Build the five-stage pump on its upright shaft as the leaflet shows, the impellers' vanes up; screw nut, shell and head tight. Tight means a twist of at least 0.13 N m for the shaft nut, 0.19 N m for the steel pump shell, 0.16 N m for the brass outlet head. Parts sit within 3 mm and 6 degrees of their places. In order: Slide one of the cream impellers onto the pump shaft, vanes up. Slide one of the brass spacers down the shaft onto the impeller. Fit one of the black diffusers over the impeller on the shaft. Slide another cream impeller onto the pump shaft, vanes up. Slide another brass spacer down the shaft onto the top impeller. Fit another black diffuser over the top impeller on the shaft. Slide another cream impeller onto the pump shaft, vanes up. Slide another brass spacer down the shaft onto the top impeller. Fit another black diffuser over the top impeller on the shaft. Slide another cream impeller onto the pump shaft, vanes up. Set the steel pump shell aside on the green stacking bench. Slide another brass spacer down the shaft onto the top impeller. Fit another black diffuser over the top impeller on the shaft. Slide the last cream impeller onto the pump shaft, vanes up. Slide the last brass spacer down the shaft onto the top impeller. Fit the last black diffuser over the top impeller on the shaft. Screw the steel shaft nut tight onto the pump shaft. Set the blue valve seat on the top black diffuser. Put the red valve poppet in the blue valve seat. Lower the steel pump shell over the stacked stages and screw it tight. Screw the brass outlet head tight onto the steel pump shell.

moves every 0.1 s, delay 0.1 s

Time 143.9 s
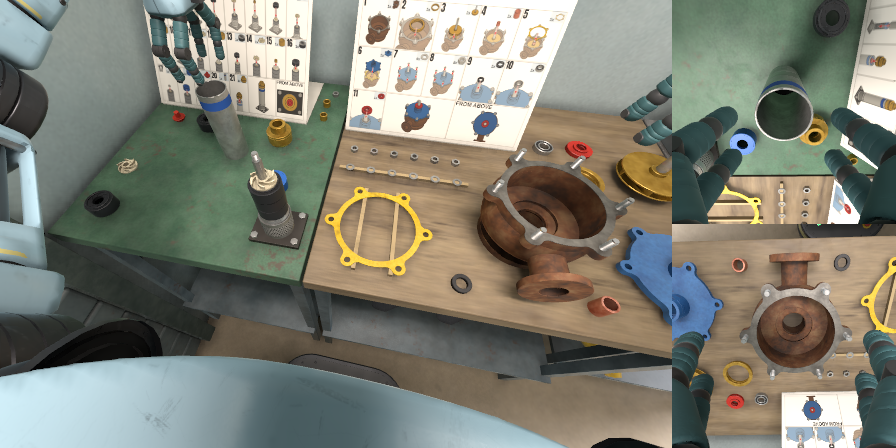C558 R592540302500600500402500521112t519434631i519566631m481566631r481434631e620519240 L439560375500600500521500598067t519542631i519459631m481458631r481541631e413533309

L500480498
L500489499
hold
L500498499
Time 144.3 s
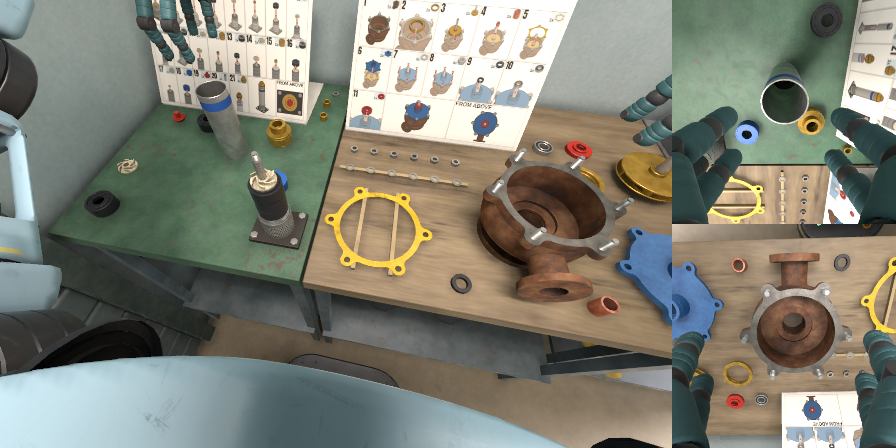C558 R592540302500600500402500521112t519434631i519566631m481566631r481434631e620519240 L439552375500600500521500598067t519542631i519459631m481458631r481541631e415527309

hold
hold
Lt500495502i500502501m500502501r500499501
Lt500478505i500509505m500508504r500493504
Lt500457503i500519508m500518507r500483507
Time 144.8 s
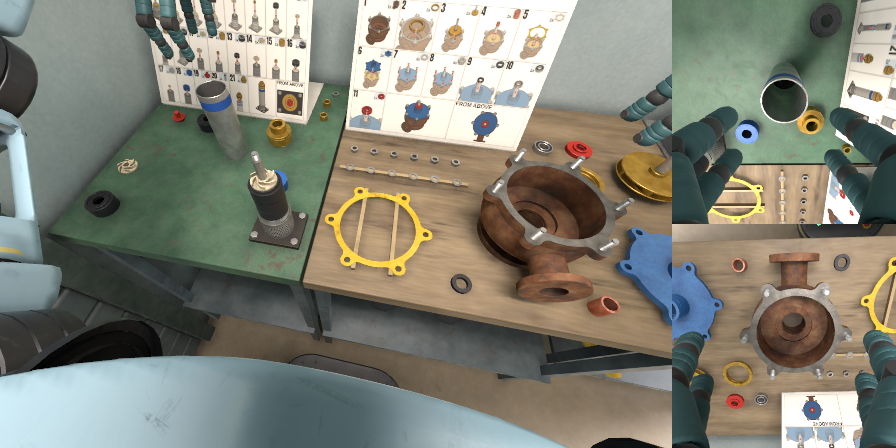C558 R592540302500600500402500521112t519434631i519566631m481566631r481434631e620519240 L439552375500600500521500598064t519539632i519459631m481459632r481541632e416527309

Lt500441493i500524508m500527507r500473507
Lt500441482i500523505r500477505
Lm500515502
Lt500477485i500510500
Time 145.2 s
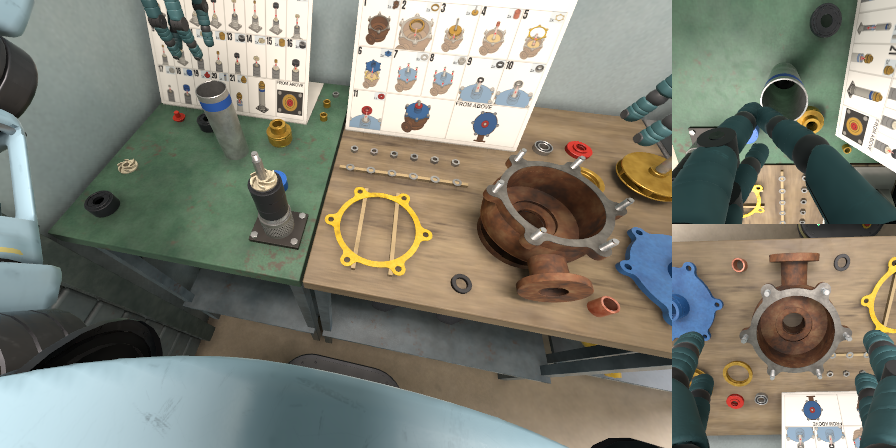C558 R592540302500600500402500521112t519434631i519566631m481566631r481434631e620519240 L439552375500600500521500598000t519483630i519473641m481482639r481518640e416527309

Lt500484488i500513499m500501501r500496500
Lt500486488i500513500m500503500r500496500
L501497498500497500500t500487488i500513500m500504500
L502493497500492501500t500487488i500512500
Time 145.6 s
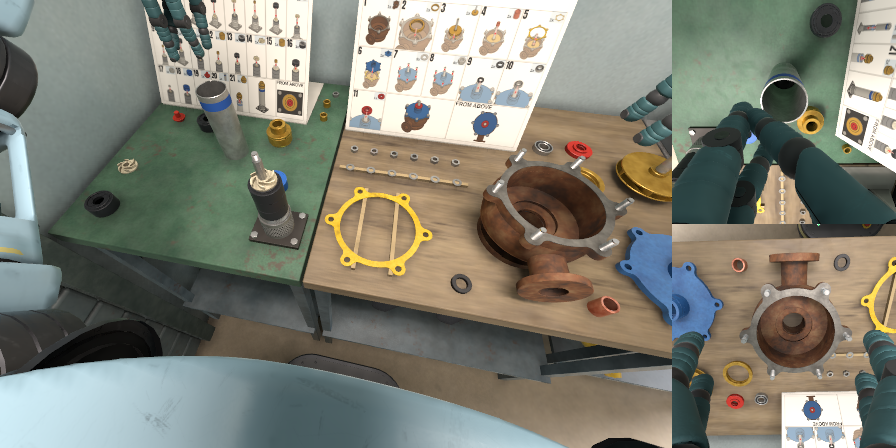C558 R592540302500600500402500521112t519434631i519566631m481566631r481434631e620519240 L439552375500600500521500598000t519480628i519468641m481486640r481512640e416527309

L505490495500484502500t500485485e505491498
L508492492500476503500t500488488e504490498
L511496490500467504500i500513500e503488497
L514500489500459504500i500510500e504489497
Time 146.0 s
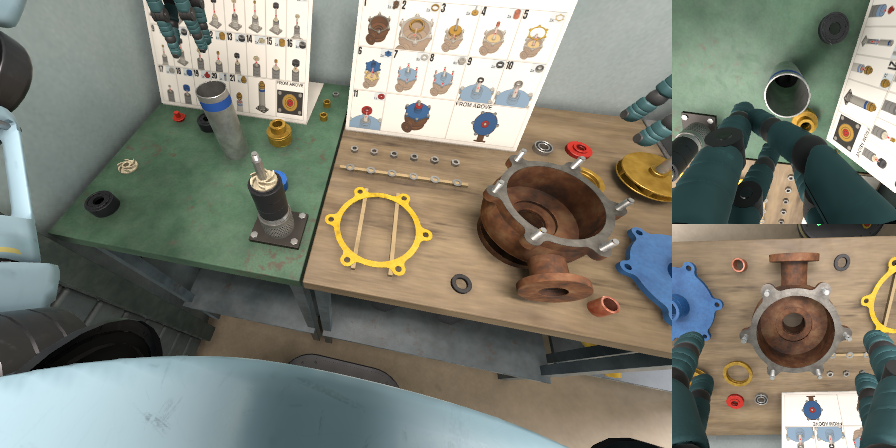C558 R592540302500600500402500521112t519434631i519566631m481566631r481434631e620519240 L441549374497600500501500600000t519481627i519470641m481489640r481511640e417525309

L517503488499454505500i500509500e507489498
L519506488498452505500t500488489i500508500e511492501
L520508489497451504500t500488490e513492502
L520510491496451504500i500507500e517494504
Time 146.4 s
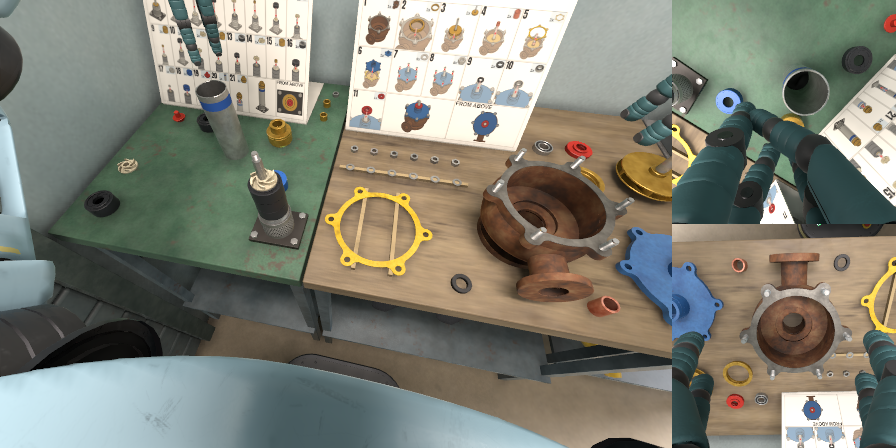C558 R592540302500600500402500521112t519434631i519566631m481566631r481434631e620519240 L447551371493600496451499587000t519482627i519471641m481489640r481511640e418521308

L521511493496451503500
L521512494495450503500t500489491
L521512496495450502500i500506499
L522513497495451502500
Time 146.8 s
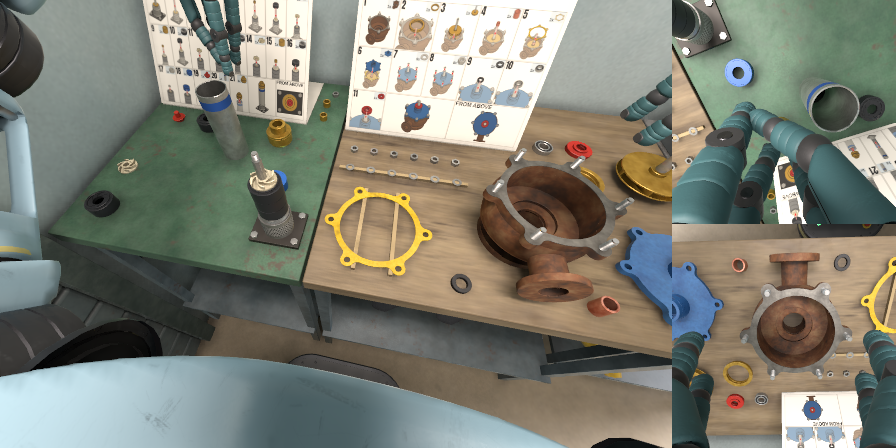C558 R592540302500600500402500521112t519434631i519566631m481566631r481434631e620519240 L454554368493599487411500547000t519482627i519470641m481489640r481511640e423520309

L522513499495451501500t500490492i500507499
L522514501494451500500i500509498e517508507
L521515503494451499500i500510498e514508506
L521515504495451498500t500492493i500511498e509507505
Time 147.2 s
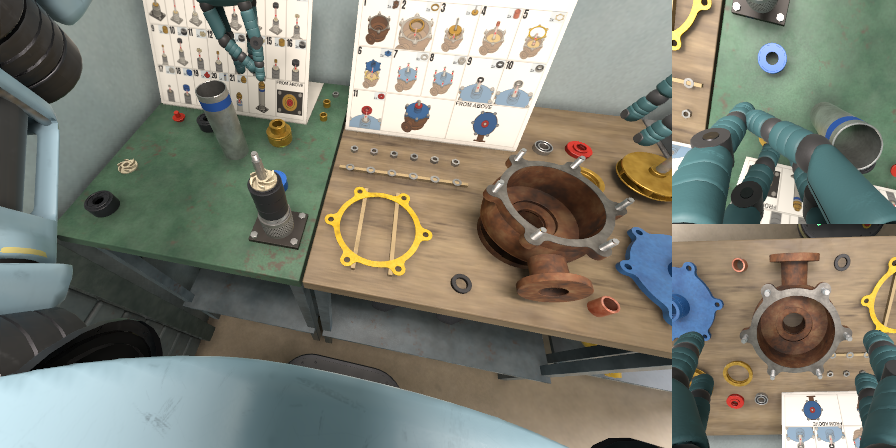C558 R592540302500600500402500521112t519434631i519566631m481566631r481434631e620519240 L462559368502598479400500491000t519480626i519470640m481489640r481511640e428523312

L521515506495451498500i500510499e505508503
L520515507496450497500t500493493i500508500
L519516509496450496500
L518517510497450495500t500493493i500508500
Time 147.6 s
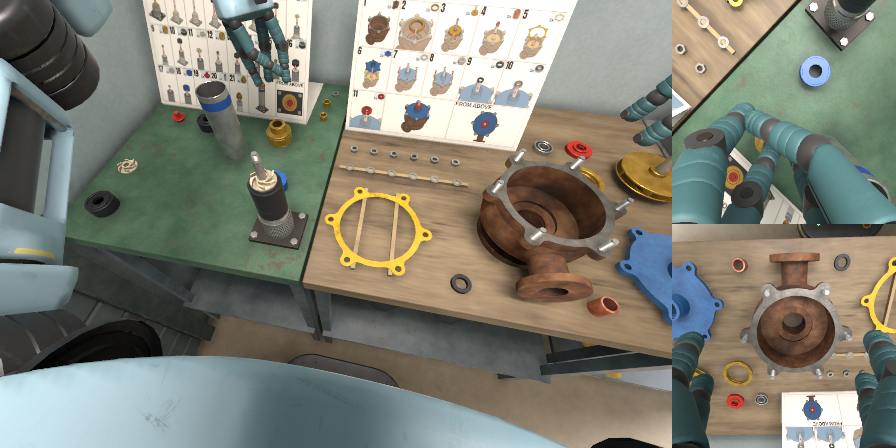C558 R592540302500600500402500521112t519434631i519566631m481566631r481434631e620519240 L469564371516596479421500439000t519480625i519470640m481490640r481511640e430525313

L518517511497451494500i500508500
L518517512498451494500
L517517513499451494500
L517517514499450493500t500493494
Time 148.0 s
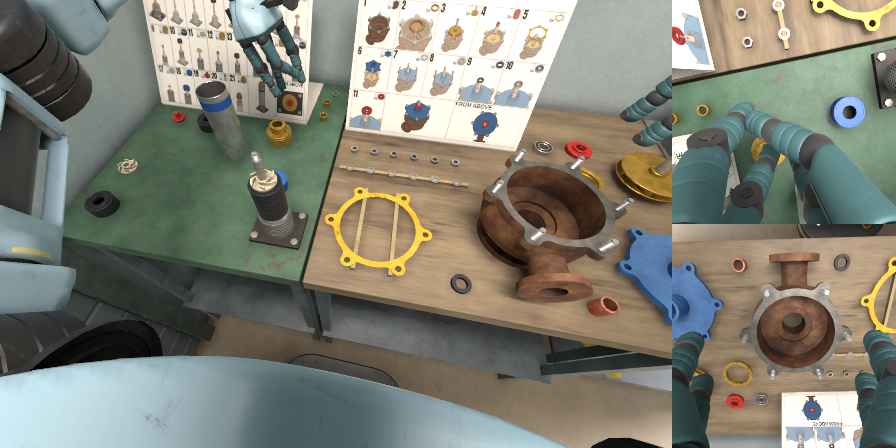C558 R592540302500600500402500521112t519434631i519566631m481566631r481434631e620519239 L476570375531595489467500406000t519480624i519470640m481490640r481511640e426529313

L516518514500450493500e481504494
L516518515501450493500e485500494
L516519515503451494500e489497495
L516519515503451494500i500507499e494496496
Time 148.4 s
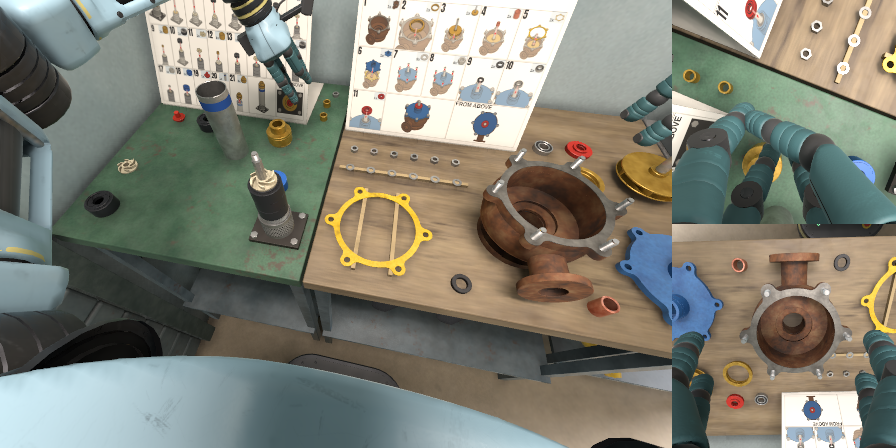C558 R592540302500600500402500521112t519434631i519566631m481566631r481434631e620519240 L482576380537593506517500401000t519480624i519470640m481490640r481511640e420530312

L516520515504451494500e501494499
L516521515505451495500t500493495e510491501
L516522515506451496500i500508499e519489503
L516523514506451496500e530489506
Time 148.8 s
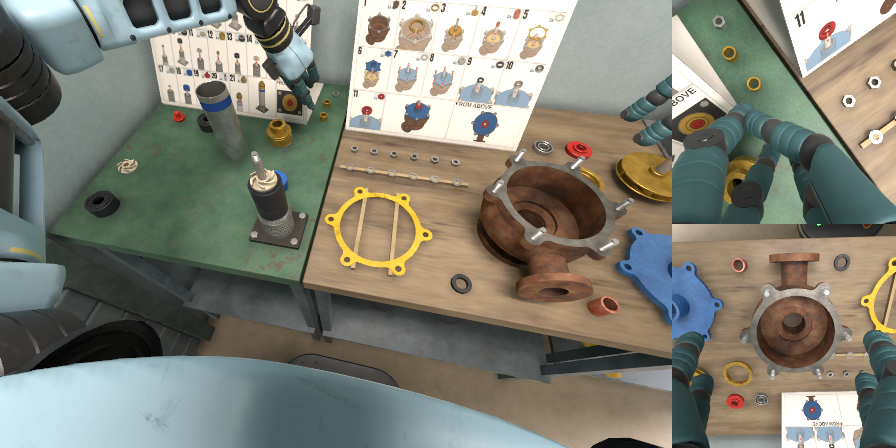C558 R592540302500600500402500521112t519434631i519566631m481566631r481434631e620519240 L487583386532590529568500426000t519480624i519470640m481490640r481511640e420528311

L516524514506454497500t500493494e537494508
L515524512506458498500i500508500e539503510
L512523510506465499500e537509510
L509522507505473499500e530512508
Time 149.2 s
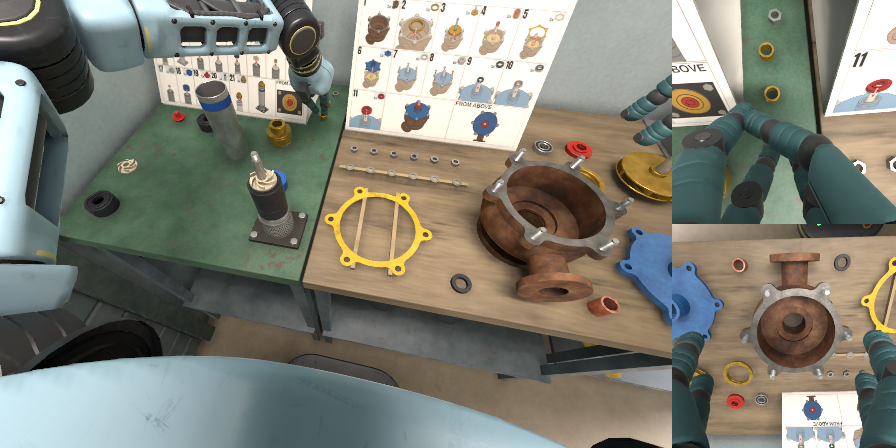C558 R592540302500600500402500521112t519434631i519566631m481566631r481434631e619519240 L492592392512587548597500477000t519479624i519469639m481490640r481511640e430526313

L506517505504483500500e520515506
L502510503e510513504
Le504509503
L499501500501499500500
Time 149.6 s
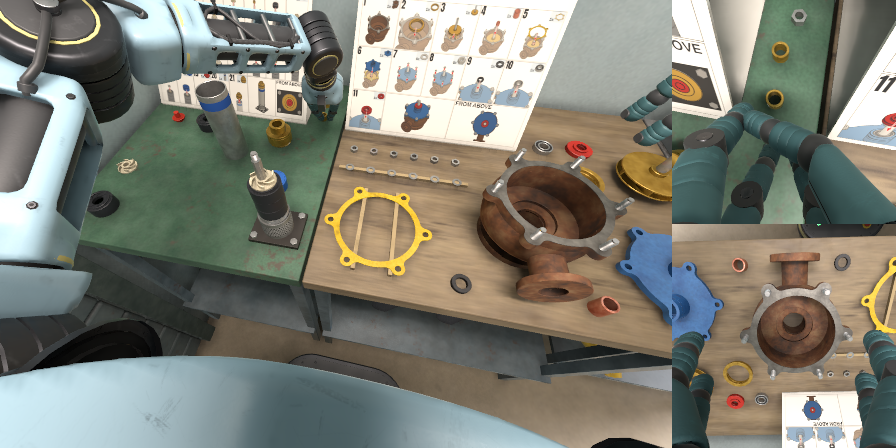C558 R592540302500600500402500521112t519434631i519566631m481566631r481434631e619519240 L494598394502585553600500496000t519479624i519469640m481490640r481511640e438530315

hold
hold
hold
L499500504502500500500i500508499
L499501509505500500500t500493495
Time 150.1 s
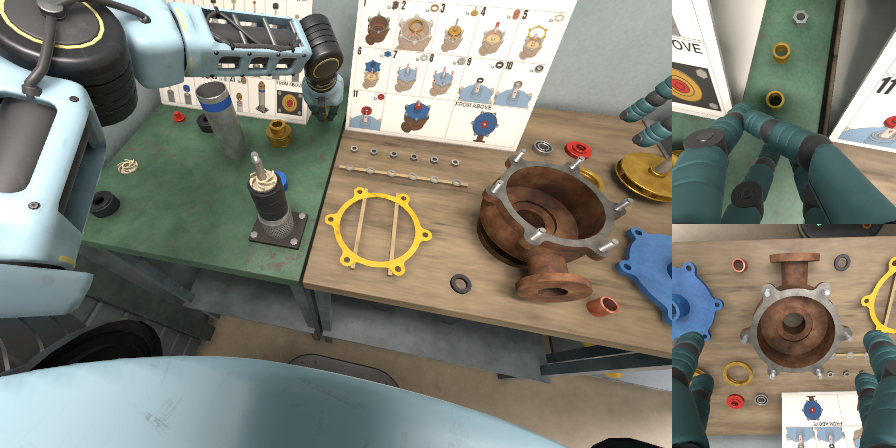C558 R592540302500600500402500521112t519434631i519566631m481566631r481434631e620519240 L494598394502585553600500497000t519479624i519469640m481490640r481511640e438531316

L499502516508500500500
L499503522511500499500i500508499
L498504527513500499500e506519504
L498505530515500499500i500509500e506523504
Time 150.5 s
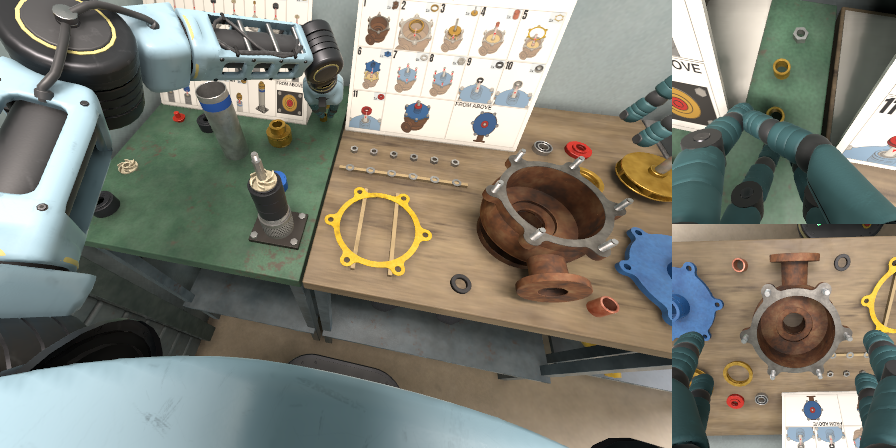C558 R592540302500600500402500521112t519434631i519566631m481566631r481434631e620519240 L494599398502582558600500497000t519479624i519469639m481490640r481511640e439533316

L498505529515500500500t500494494e507526504
L498506526513500500500e508525503
L498510518509500500500i500509500e506525502
L498515511506500499500
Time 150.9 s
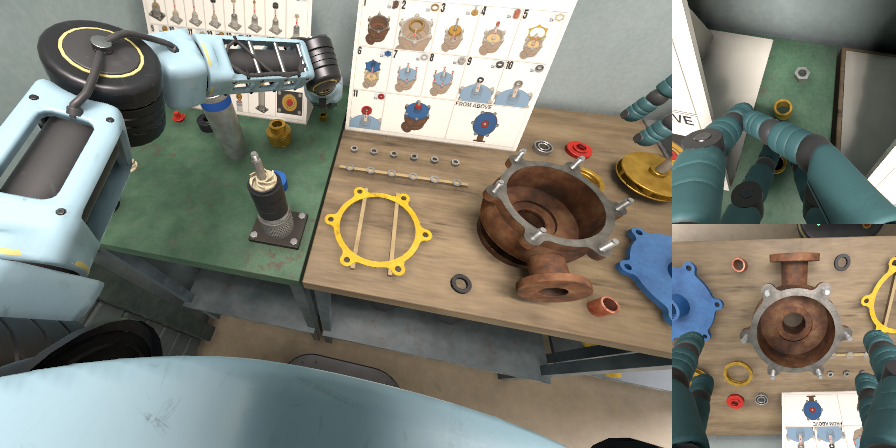C558 R592540302500600500402500521112t519434631i519566631m481566631r481434631e620519239 L494600409502571571600500497000t519479624i519469640m481490640r481511640e441540317

L498516505
L498514501
L499508497500500500500i500509499
L499504492498500500500t500494495i500512499
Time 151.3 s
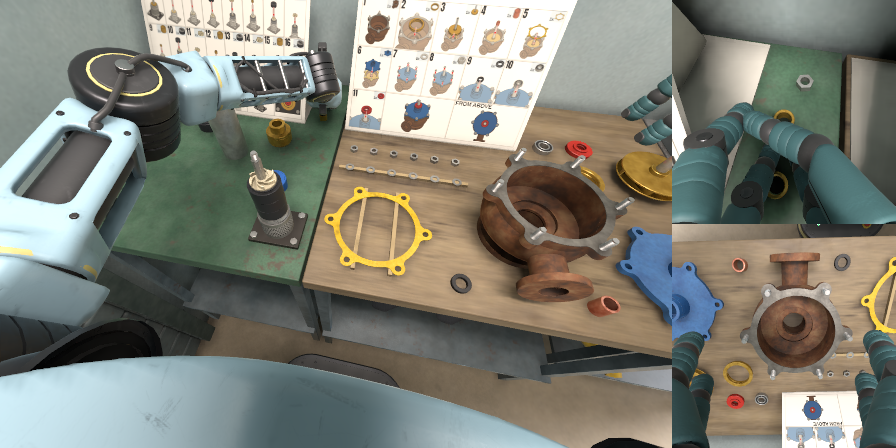C558 R592540302500600500402500521112t519434631i519566631m481566631r481434631e619519240 L494605413502567574600500497000t519479624i519469640m481490640r481511640e442545318

L499500487495500500500i500513499
L500499483493501500500i500510499
L500499479491501500500i500508499
L500499476490500500500
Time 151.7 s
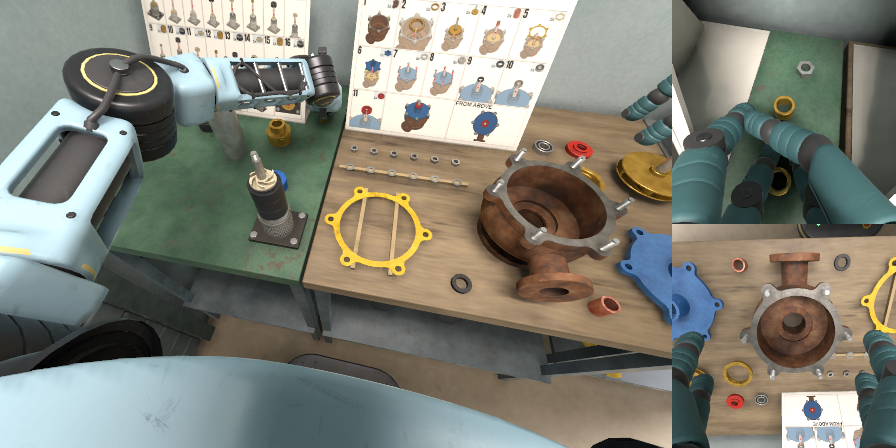C558 R592540302500600500402500521112t519434631i519566631m481566631r481434631e619519240 L494606409502570571600500497000t519479624i519470640m481490640r481511640e441545318

L500499475489500500500i500508500
L500499475488500500500
L500500477489500501500
L500500479490500501500
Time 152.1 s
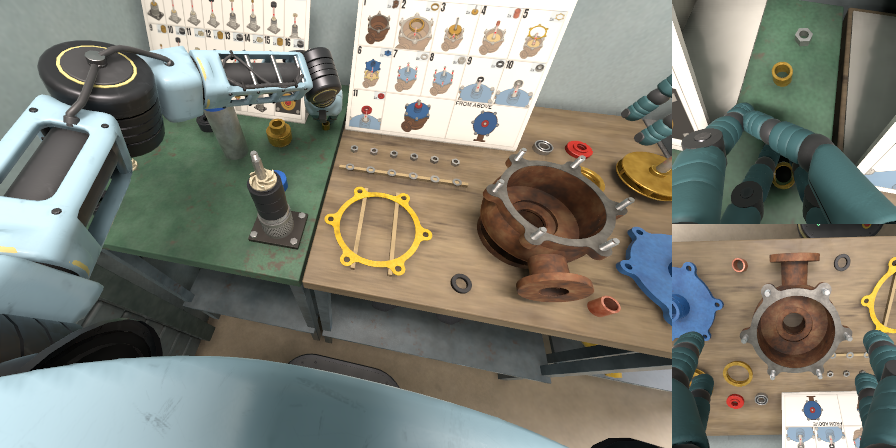C558 R592540302500600500402500521112t519434631i519566631m481566631r481434631e619519240 L494606401502578563600500497000t519479624i519469640m481490640r481511640e437543317

L500500484493500500500e500494500
L500499488495500500500e499495499
L500494494
L499488498
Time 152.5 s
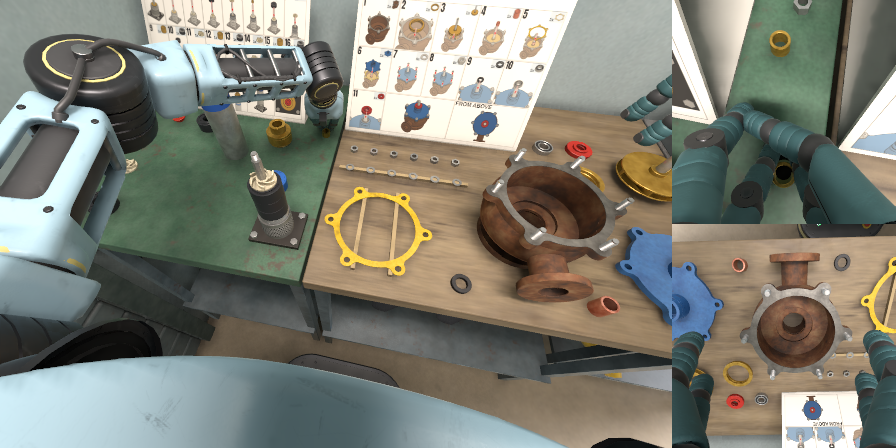C558 R592540302500600500402500521112t519434631i519566631m481566631r481434631e620519240 L494607396502583556600500497000t519479624i519469640m481490640r481511640e436541317

L499476498500500500500
L499467493i500508499
L499467484
L498474477
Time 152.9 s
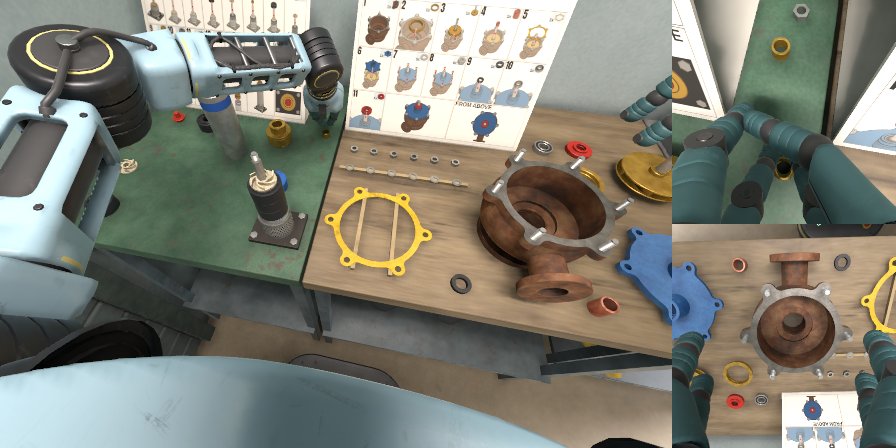C558 R592540302500600500402500521112t519434631i519566631m481566631r481434631e620519239 L494602395502584554600500497000t519479624i519469640m481490640r481511640e435539317

L498488477i500509499e488489496
L498499482
L499504489
hold
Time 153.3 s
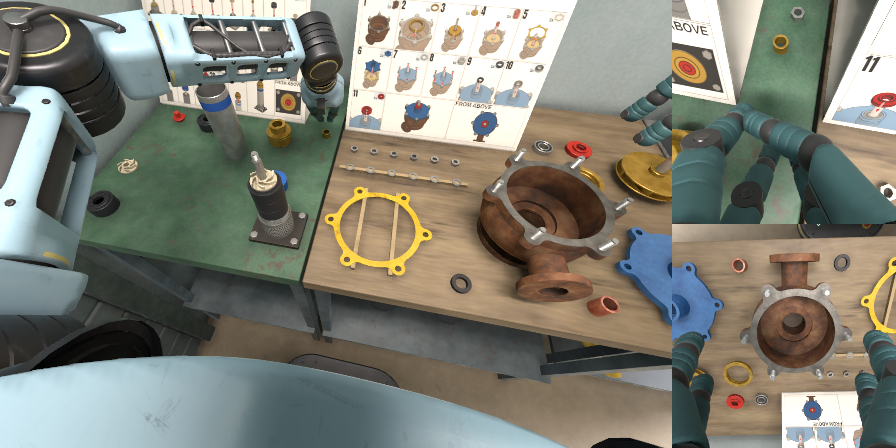C558 R592540302500600500402500521112t519434631i519566631m481566631r481434631e620519240 L494594388502583555600500497000t519479624i519470639m481490640r481511640e430534316

hold
Li500508500
hold
Lt500494494
Lt500500499i500506500m500497500r500503500
Lt500514508i500493500m500483501r500517501
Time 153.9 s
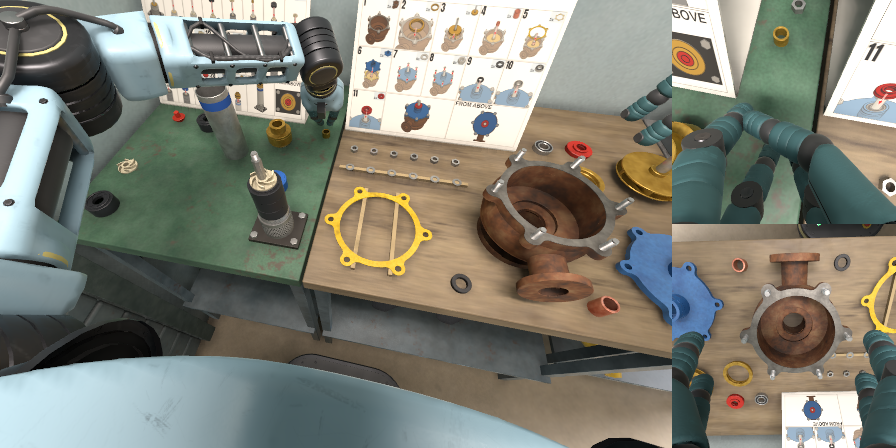C558 R592540302500600500402500521112t519434631i519566631m481566631r481434631e620519240 L494595387502584555600500497000t519479623i519469639m481490640r481511640e430534315

Lt500541516i500474497m500463498r500537498
Lt500568514i500461492m500454494r500548493
Lt500575501i500464490m500457490r500543490
Lt500552494i500479492
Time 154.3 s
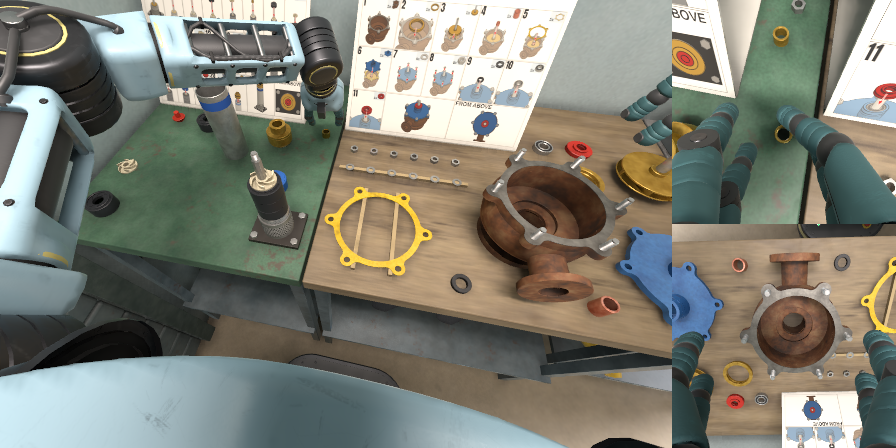C558 R592540302500600500402500521112t519434631i519566631m481566631r481434631e620519240 L494595387502584555600500497048t519514639i519450638m481462640r481538640e430534315

Lt500528491i500492496
hold
Li500501500r500502499
L498495498500502500500t500489499i500513500m500511500r500489500
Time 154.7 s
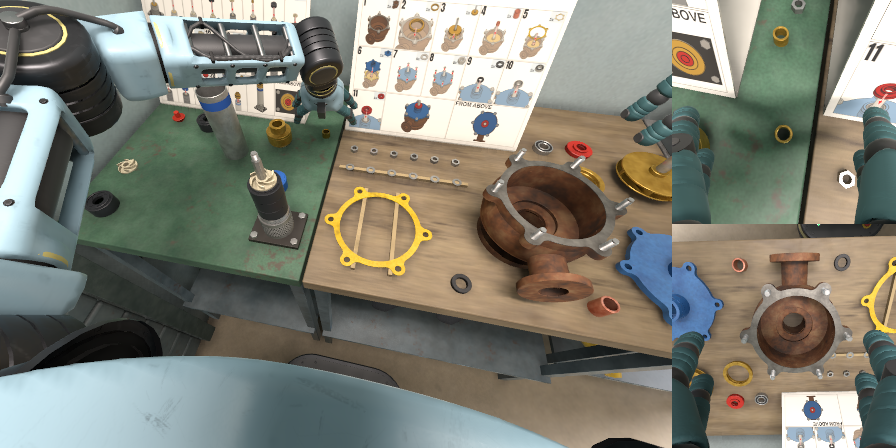C558 R592540302500600500402500521112t519434631i519566631m481566631r481434631e620519240 L494595387502584555600500497112t519567632i519431631m481435631r481566631e430534315

L497489497498506500500i500514500m500512500r500488500
L495483496496513500500t500489500m500512500r500488500
L493481494493522501500t500492499i500509499m500510499r500490499
L490482493490530502500t500490500i500510500m500511500r500489500
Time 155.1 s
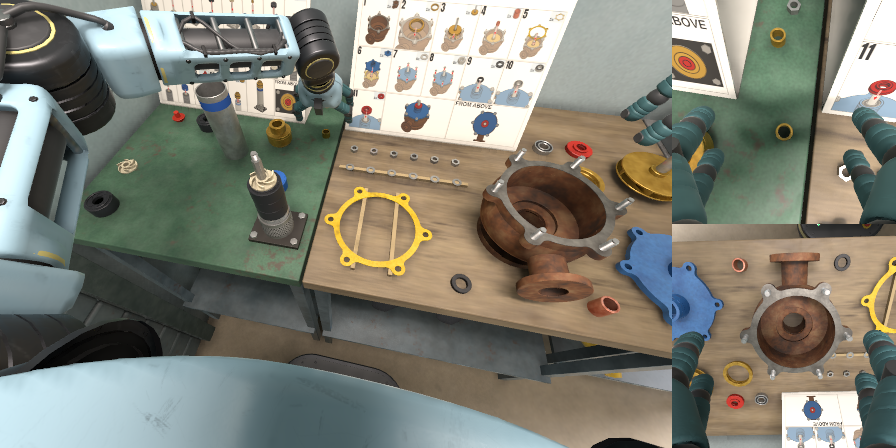C558 R592540302500600500402500521112t519434631i519566631m481566631r481434631e619519240 L494593386505585553600500491097t519557632i519443632m481445631r481555631e428533315

L488484492488537504500t500490500i500511500m500511500r500489500
L488486492487542505500t500490500i500511500m500512500r500488500e492502498
L488487493488545507500t500489500i500511500m500512500r500489500
L490488495489546508500t500489500i500511500m500512500r500489500
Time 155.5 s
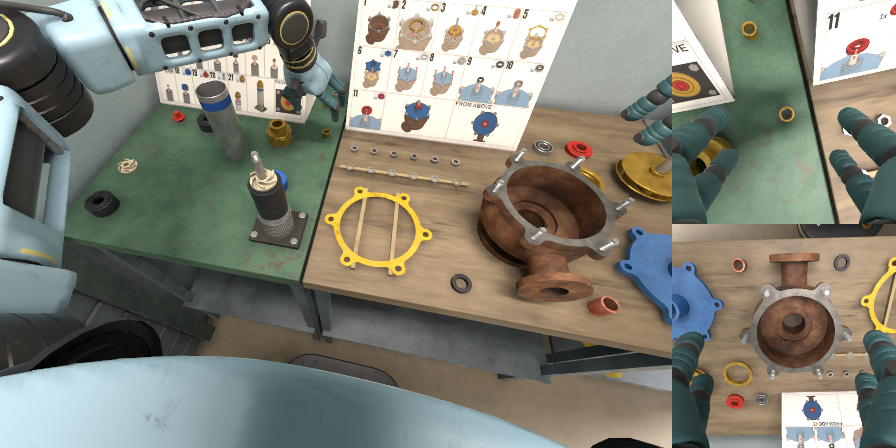C558 R592540302500600500402500521112t519434631i519566631m481566631r481434631e620519240 L491587383518591537589501454075t519546632i519454631m481457631r481544631e422534313

L491490496490546510500t500489500i500512500m500512500r500488500
L493492497491546512500t500488500i500512500m500512500r500488500
L494493498492546513500t500488500i500512500m500505500r500489500
L496494499494546514500t500494500i500507500m500506500r500495500
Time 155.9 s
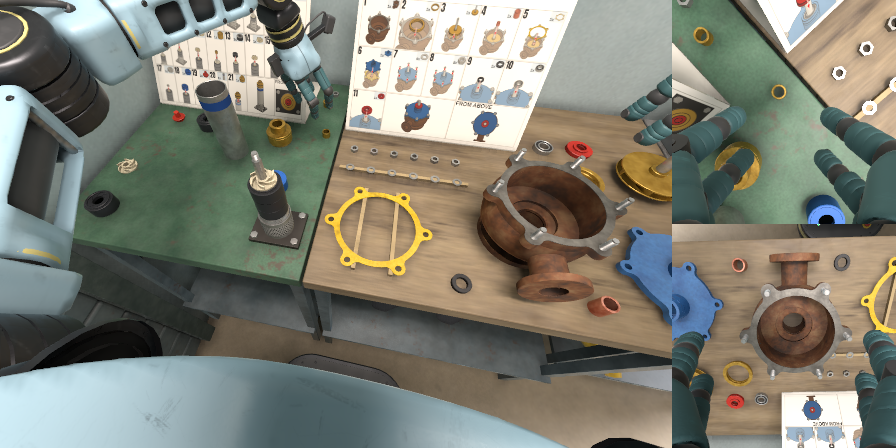C558 R592540302500600500402500521112t519434631i519566631m481566631r481434631e620519240 L488584382522596517558501419053t519534632i519465631m481468631r481532631e427535315

L498495499497546515500t500495500i500506500m500504500r500496500
L499497500499546515500t500497499i500504499m500505499r500496499
L500497501501546516500t500492498i500509497m500510497r500489497e542496500
L501498502503546516500t500499500i500502500m500501500r500499500
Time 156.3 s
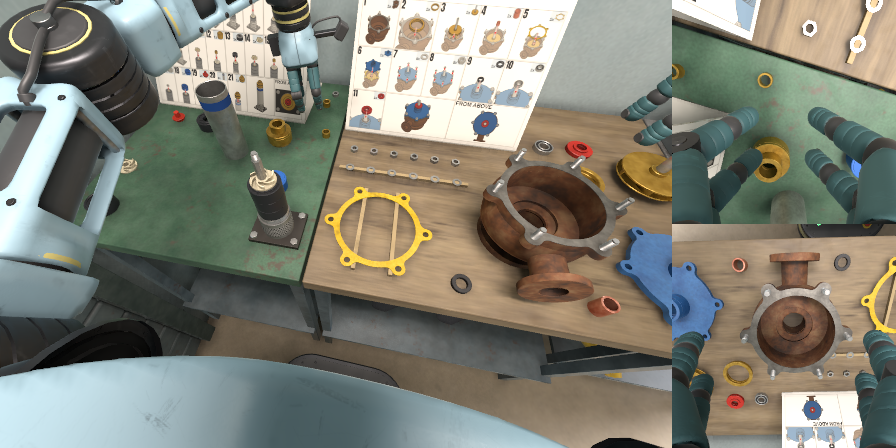C558 R592540302500600500402500521112t519434631i519566631m481566631r481434631e620519240 L486582382509600501502501400033t519524631i519474631m481475631r481524631e440535317

L503498503505546515500
L504499503507546514500
L505500504509546513500
L506501504510546512500e492493498
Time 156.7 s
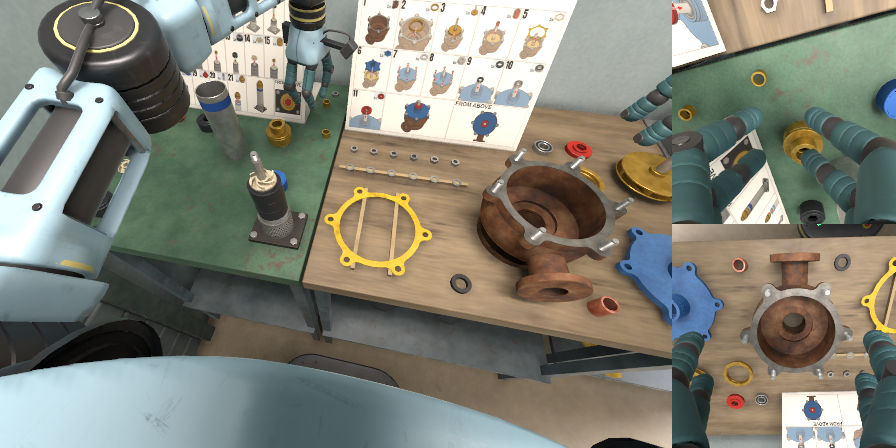C558 R592540302500600500402500521112t519434631i519566631m481566631r481434631e619519240 L487582383493600505450501413030t519523631i519477631m481477631r481522631e449534316

L506501504511545510500
L506503504512545508500
L507504504513546507500
L507506504514546505500
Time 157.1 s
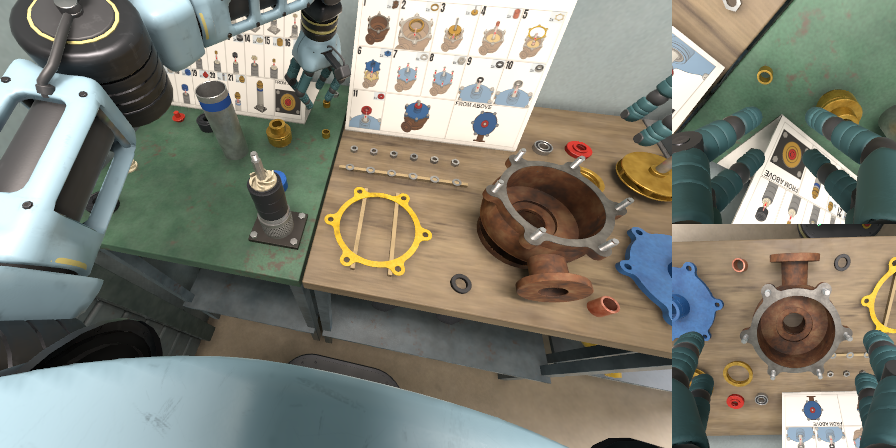C558 R592540302500600500402500521112t519434631i519566631m481566631r481434631e619519240 L489583385487597523413500451030t519523631i519476631m481477631r481523631e444531316

L507507504515546503500e465501497
L506508504515545500500e463504496
L506510504515545498500
L506513504514545496500
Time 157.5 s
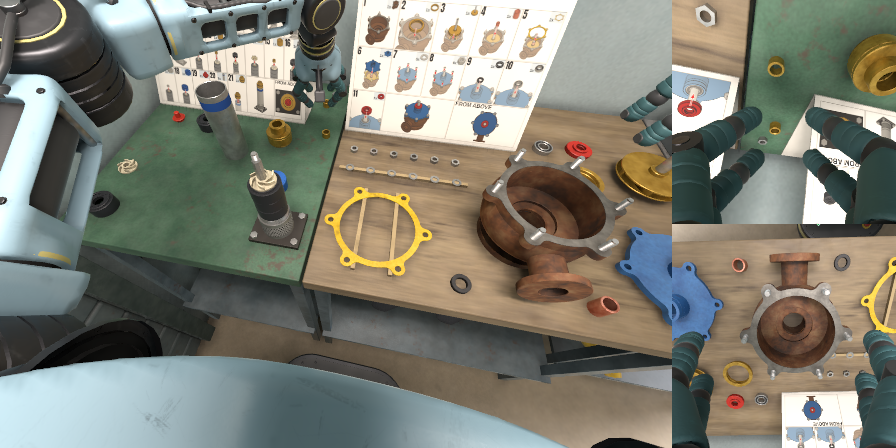C558 R592540302500600500402500521112t519434631i519566631m481566631r481434631e620519240 L492585388501590543400500502030t519523631i519476631m481477631r481523631e433531315

L505516505514545494500
L503519505512541493500
L502522505511536493500
L501524504508528494500
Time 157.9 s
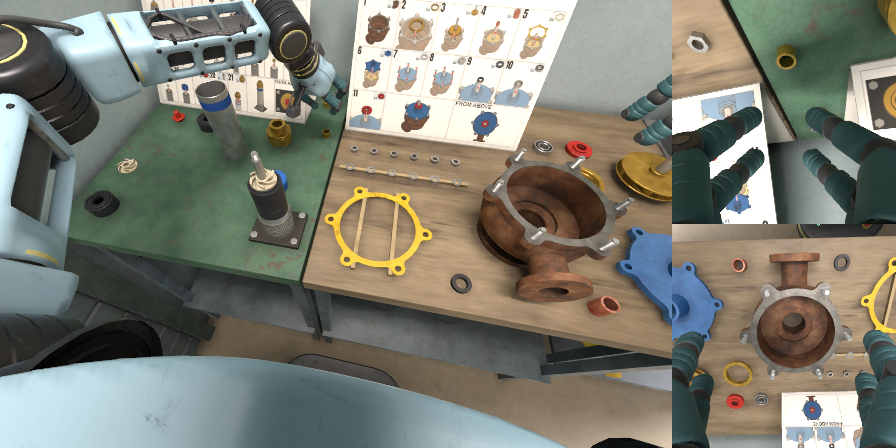C558 R592540302500600500402500521112t519434631i519566631m481566631r481434631e620519240 L495590390529583549414500551030t519523631i519476631m481477631r481523631e421538313

L500526502505519495500e494519499
L499521501503511497500e498512500
L499513500e499509500
Le501504500
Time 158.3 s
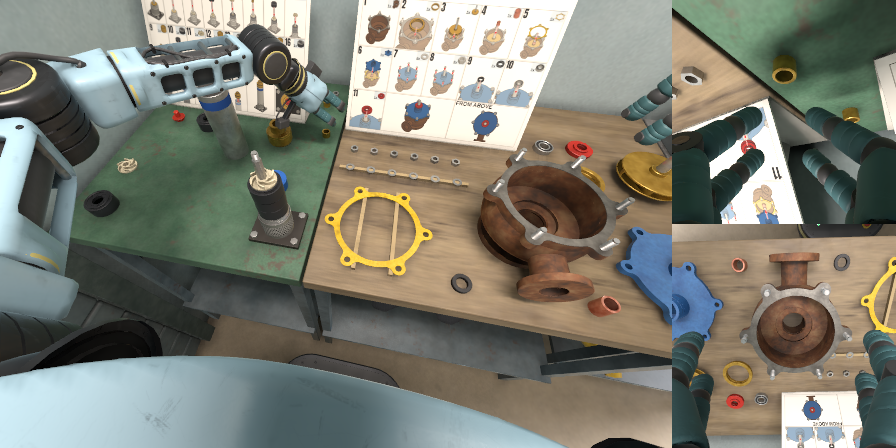C558 R592539302500600500402500521112t519434631i519566631m481566631r481434631e620519240 L496598391546577544431500572030t519523631i519476631m481477631r481523631e417544313

hold
hold
hold
L500503499
